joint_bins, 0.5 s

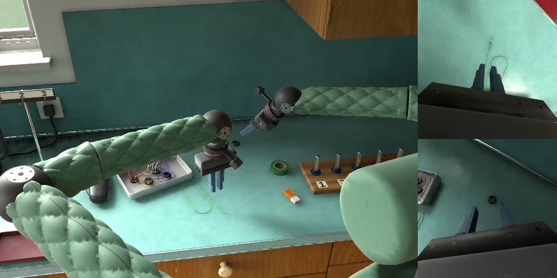R joints 98 38 -104 92 -94 39 15, 961 -91 88, 49 46 -74, 68 -74 0, 44. L joints 99 40 -99 111 95 -85 82, 715 99 77, 0 0 -100, -19 98 0, 13. Torso joints 630. Camera -200 372 889, 80 -22 -56, -28 -96 -2

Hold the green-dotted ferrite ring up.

126 131 130 125 132 128 120 101 128 128 128 128 128 128 128 30 128
